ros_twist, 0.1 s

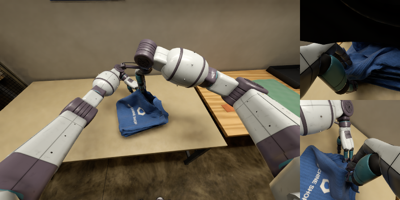R 648 3 255, -20 -3 -98, 97 12 -21, 0, tips 21 44 154, 30 63 155, 4 64 155. L 774 41 69, -19 -29 -94, 52 79 -34, 52, tips 21 -22 153, 30 -94 155, 6 -94 154. Base. Head -5 48. Camera 178 -7 672, 67 -6 -74, -9 -100 0

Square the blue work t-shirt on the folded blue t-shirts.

right_twist: {linear: {x: 0.000, y: 0.000, z: 0.000}, angular: {x: 0.00, y: 0.00, z: 0.00}}
right_gripper: {position: 0.000}
right_thumb: {thumb_x: 0.000, thumb_y: 0.000, thumb_z: 0.000}
right_index: {index_x: 0.000, index_y: 0.000, index_z: 0.000}
right_middle: {middle_x: 0.000, middle_y: 0.000, middle_z: 0.000}
left_twist: {linear: {x: -0.005, y: -0.002, z: 0.000}, angular: {x: 0.00, y: 0.00, z: 0.00}}
left_gripper: {position: 0.042}
left_thumb: {thumb_x: 0.000, thumb_y: -0.012, thumb_z: 0.000}
left_index: {index_x: 0.000, index_y: 0.013, index_z: 0.000}
left_middle: {middle_x: 0.000, middle_y: 0.013, middle_z: 0.000}
cmd_vel: {linear: {x: 0.000, y: 0.000}, angular: {z: 0.00}}
head: {pan: 0.00, tilt: 0.00}
